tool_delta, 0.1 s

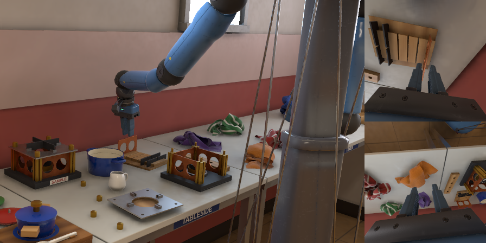R 455 384 1857, -35 91 23, -55 0 -84, 34. L -186 505 1909, 9 99 14, -84 0 54, 19. Base. Camera 613, 2 23 97, 100 -7 0

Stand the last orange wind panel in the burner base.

R500500500500500500500 L502500510
